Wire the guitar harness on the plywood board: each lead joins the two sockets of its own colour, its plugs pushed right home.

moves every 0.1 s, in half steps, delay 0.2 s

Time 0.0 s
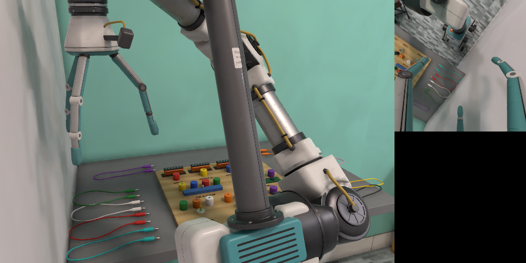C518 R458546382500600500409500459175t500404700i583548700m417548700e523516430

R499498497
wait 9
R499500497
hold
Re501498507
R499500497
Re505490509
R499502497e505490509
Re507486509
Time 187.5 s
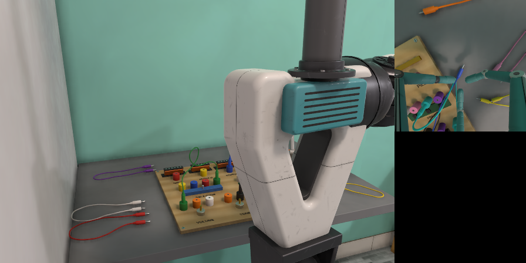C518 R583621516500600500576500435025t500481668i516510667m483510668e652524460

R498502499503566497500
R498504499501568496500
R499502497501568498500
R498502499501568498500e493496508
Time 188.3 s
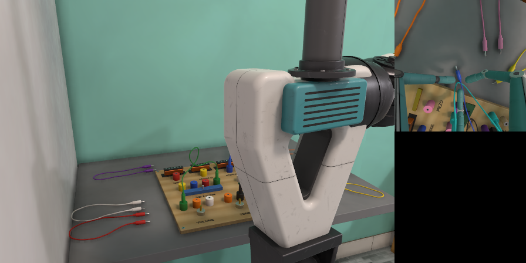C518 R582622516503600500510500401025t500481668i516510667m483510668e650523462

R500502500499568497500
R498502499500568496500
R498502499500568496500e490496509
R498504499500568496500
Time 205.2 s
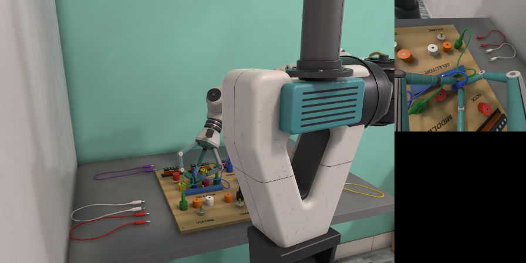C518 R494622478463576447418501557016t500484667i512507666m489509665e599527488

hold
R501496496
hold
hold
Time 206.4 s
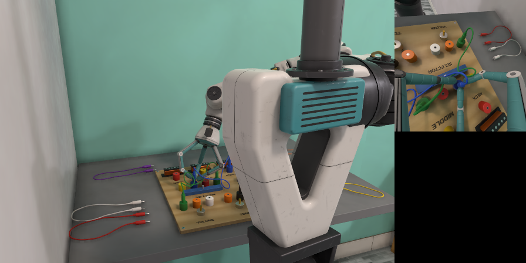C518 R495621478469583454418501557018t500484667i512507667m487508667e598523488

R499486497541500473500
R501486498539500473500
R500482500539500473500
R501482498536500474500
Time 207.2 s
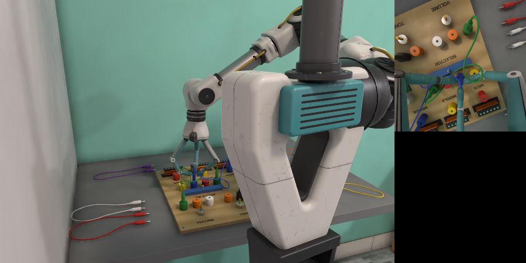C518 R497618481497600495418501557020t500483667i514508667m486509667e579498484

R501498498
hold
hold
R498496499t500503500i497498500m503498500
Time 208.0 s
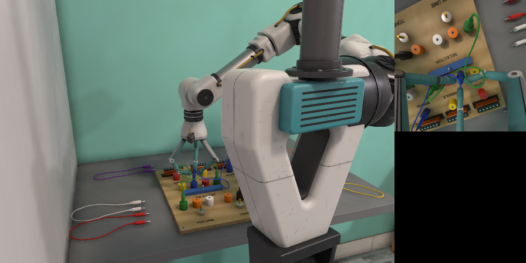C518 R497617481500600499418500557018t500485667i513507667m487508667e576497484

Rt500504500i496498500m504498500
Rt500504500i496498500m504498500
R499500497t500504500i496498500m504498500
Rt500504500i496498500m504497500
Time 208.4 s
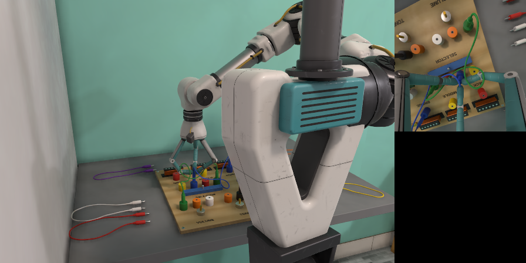C518 R497617482500600500418500557007t500490667i509505667m492505667e575496484

R501502498t500499500i501500500m504497500
Rt500505497i494496496m506496496
R501504498t500515490i482490488m517490488
Rt500524482i472484478m526485478
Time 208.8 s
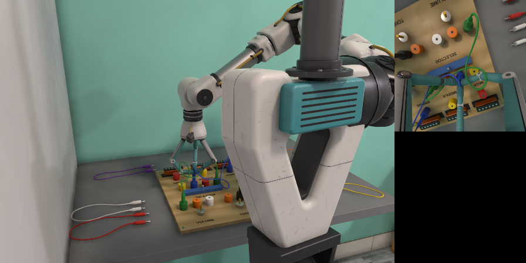C518 R497617482500600500418500557003t500491667i507504668m495503668e575496484

Rt500524481i470483475m528484475
Rm528483476
Rt500522484i470482476
R504502495
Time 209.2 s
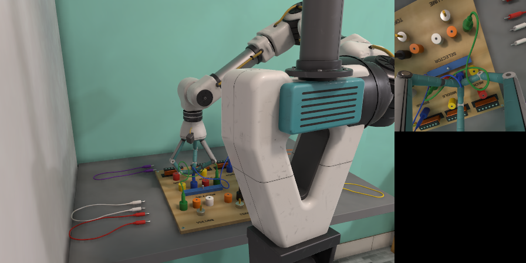C518 R497617482500600500418500557001t500495664i508505667m495504667e575497484

R507506494
R509510493
R511516494
R511520494
R509522495e505526509
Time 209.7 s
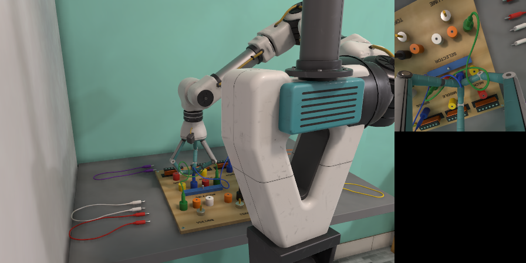C518 R497618482500600500418500557001t500495664i508505667m495504667e576497484

R507522494e509530510
R507524494e510540513
R507526494e508538512
Re505528509
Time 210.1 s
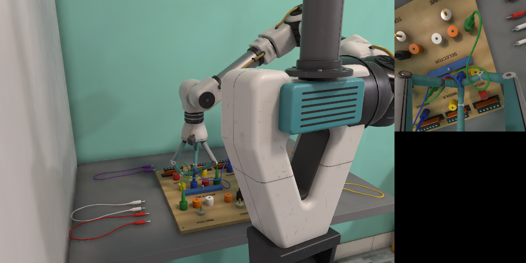C518 R497619482499600501418499557001t500496663i508506666m495505666e577499485

hold
hold
R509516495t500517488i473483480m525484480
R509506495t500505497i486490491m512491491
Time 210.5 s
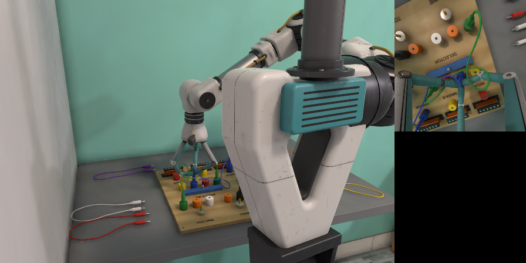C518 R497619482499600501418499557001t500496662i508506666m495505666e578502485

R509500495t500491503i502500499m495501499
R507494494t500486505i508504502m489504502
R507478494t500485505i510504502m487506502
R501456496t500492502i509504502m491504502
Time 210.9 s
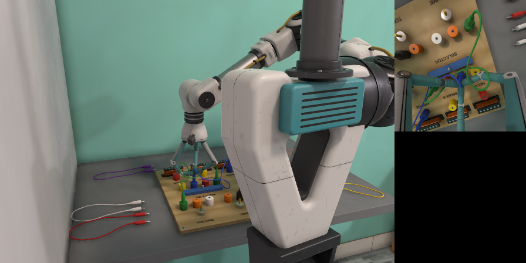C518 R498619482500600500418500557002t500494663i508506666m495505665e578501485

R493424501500502500500t500498500i502501500m498501500e513460488
R482400512500506500500t500501500i499500500e509452484
R455408536500518500500t500502499i497498499m503499499e484460485
R431436559500528500500t500505497i494497497m506497497
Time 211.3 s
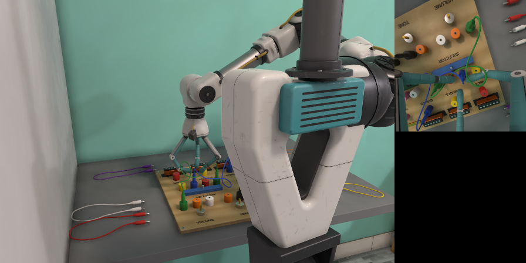C518 R499613481500600500418500557027t500480667i518510668m483510667e580498485

R414468575500536500500t500500501i500500501m500500501
R404486582500538500500t500499501i502501501m498501501
R406496583500540500500e409532496
R404500582502540501500t500499500e402536491
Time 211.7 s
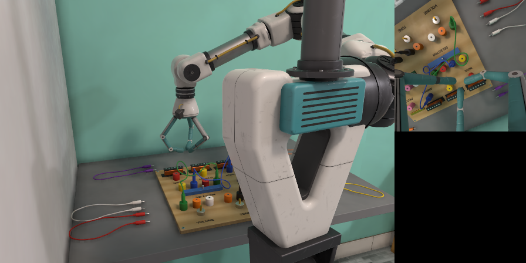C518 R489601490500600500427500568018t500484666i513508666m487508666e574494483

R405508585502540501500e398546487
R405516585502538501500e391560482
R409530582502538501500e385572475
R416544576502534501500
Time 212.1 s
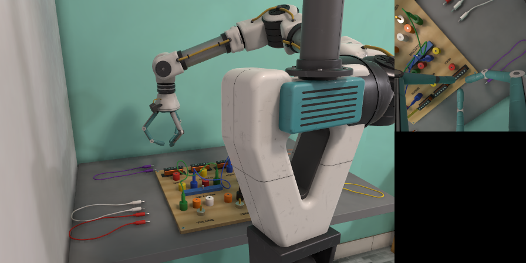C518 R473601505500600499444501583025t500481667i517509667m484509667e557500481

R436566556504526501500
R461580534504516501500
R483574515
R496556505502504501500
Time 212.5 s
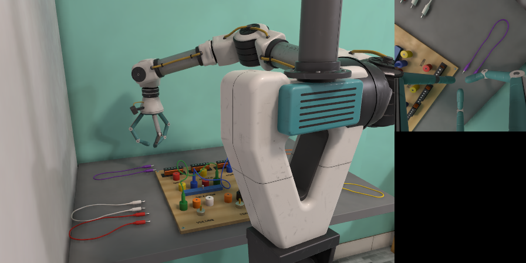C518 R459608518500600499462501593025t500481667i517509667m484509667e538513477

R500530500
hold
hold
hold
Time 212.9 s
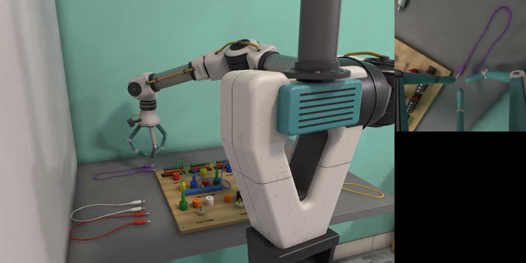C518 R457618520500600499465501594025t500481667i517509667m484509667e534522476

hold
R495510496
R491526494e480520485
R489546491
R488556493
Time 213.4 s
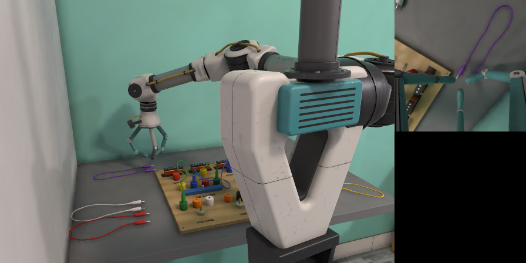C518 R457620521500600500466500594025t500481667i517509667m484509667e534522476

R490558492
R495550496502502501500
R497536497
R500522496
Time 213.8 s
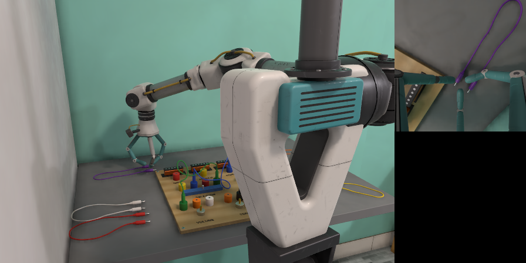C518 R455627520500600499466501594025t500481667i517509667m484509667e530528473

hold
R501502498
R501502498
hold
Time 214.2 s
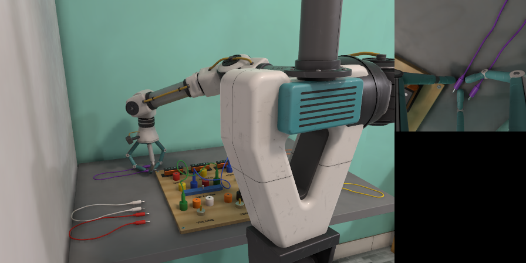C518 R454634520500600500466500594025t500482667i517509667m484509667e529532473

Rt500500501
Rt500500502
Rt500504501i496498500m504498500
hold
R503502499t500504500i496498500m504497500
R503500499t500504501i496498500m504497500
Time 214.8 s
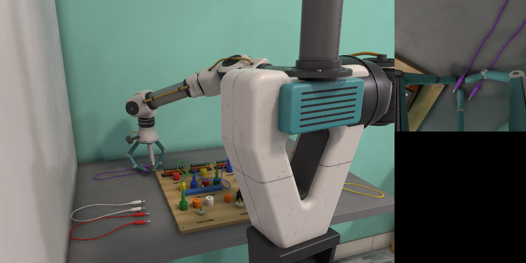C518 R454634520500600500466500594020t500484667i515508667m486508667e529532472

Rt500499501i496498500m504497500
Rt500502499i497498498m503498498
Rt500508495i491494493m509494493
Rt500514491i486491489m515491489
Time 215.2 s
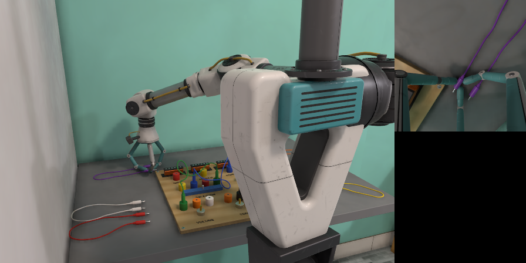C518 R455633520500600500466500594013t500486667i510507668m490506668e529532473

Rt500514491i486491490m515491490
Rt500515492i487490492m513490491
hold
hold
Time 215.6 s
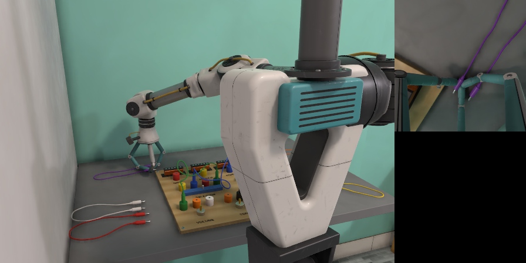C518 R455634520500600500466500594005t500488664i505506664m495506664e529532473

hold
hold
hold
R500482496
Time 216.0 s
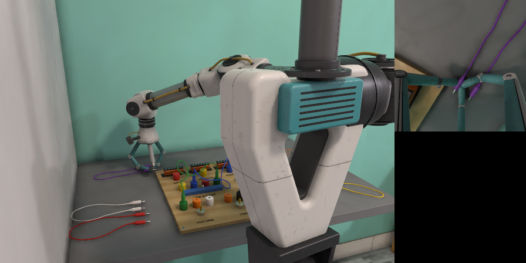C518 R455634520500600500466500594005t500489664i504506664m495506665e529532473

R500464496
R499430497501498498500
R501400498501492496500e496446499
R496366505504480491500e481436484
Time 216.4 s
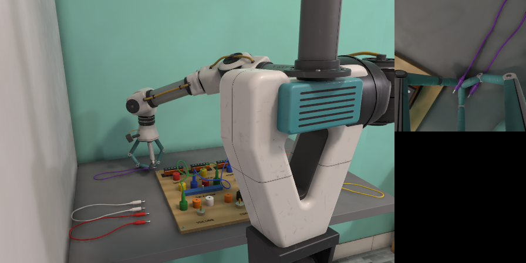C518 R455632520500600500466500594005t500489664i504506664m495506665e530530473

R494338510507464483500e457434463
R489312517514446476500
R485292522521430470500
R483276526528418468500
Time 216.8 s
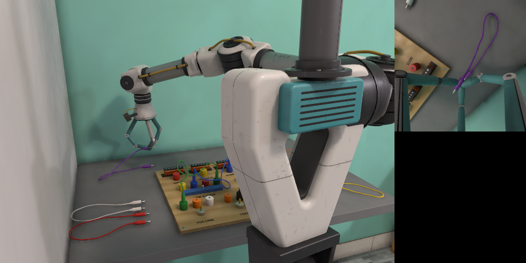C518 R454608522505600503454499589005t500489664i504506664m495506665e529519472

R484268528535410467500e453418434
R485262531540406471500e495390455
R487262533545404475500e534372475
R487266532546408482500e564370491
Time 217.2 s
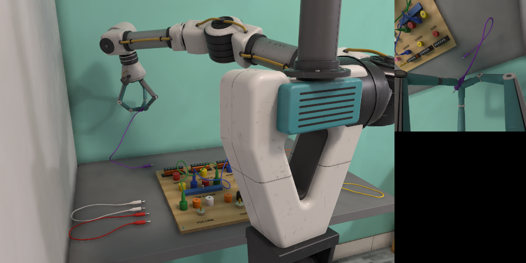C518 R452571529516595525418499557005t500489664i504506664m495506665e519507462

R487276532543414489500e577382496
R488292525536426495500e572402492
R490308520529440499500e556426488
R498334510519460501500e529448482
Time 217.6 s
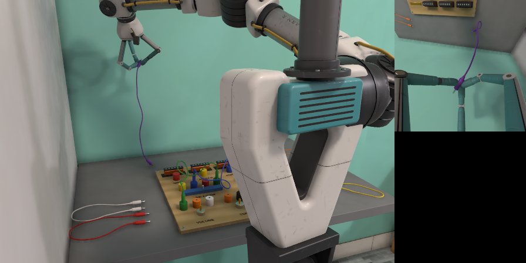C518 R449536536507585552401500513005t500489664i504506664m495506665e528484459

R510360506513478501500e511464478
R527396502
R545428501
R568458504
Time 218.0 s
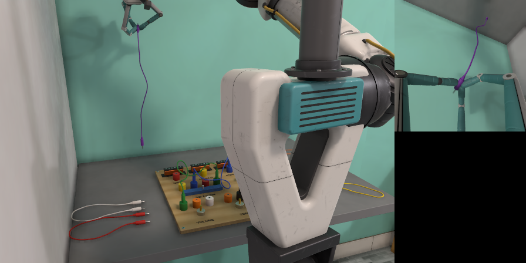C518 R448503540490577563401500484005t500489664i504506664m495506665e535473456

R588480505
R612492506e627464534
R631498507e643466530
R652498509e660472526
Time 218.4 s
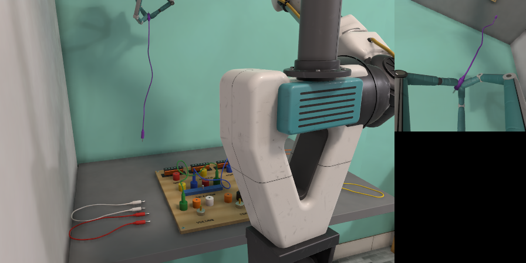C518 R460496541490576564401500484005t500489664i504506664m495506665e546467458

R669498510e670484523
R689498512e685496516
R706498512e695510508
R725498513e704528498
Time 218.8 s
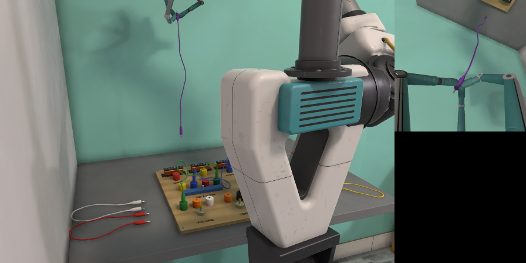C518 R486496543490576564401500484005t500489664i504506664m495506665e573461462

R737498516e704546487
R735498515e692560478
R725498515e672572474
R706498512e647588482
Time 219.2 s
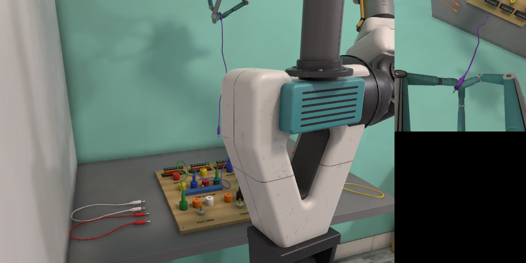C518 R524496546489576564401500484005t500489664i504506664m495506665e607465462

R689498512e626590482
R669498510e603582479
R649498510e584576480
R627506506e569576485
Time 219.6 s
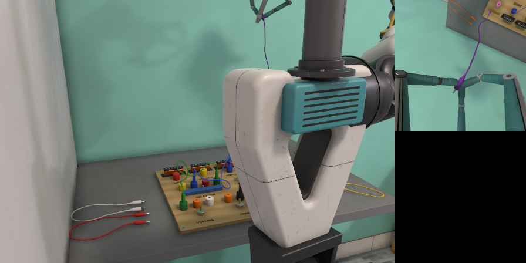C518 R560496549489576564401500484005t500489664i504506664m495506665e635478458

R610522505
R591550504
R572578503
R548612498496496499500
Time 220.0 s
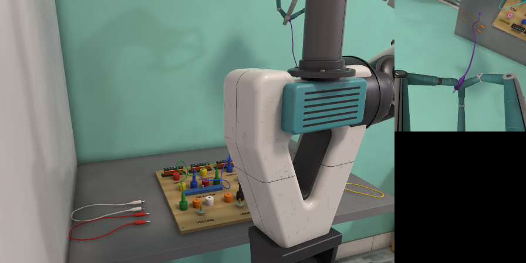C518 R582499550489576564401500484005t500489664i504506664m495506665e647490454

R528636494493490497500
R509640484484476496500
R494626476479464494500e529552482
R485604468471452491500
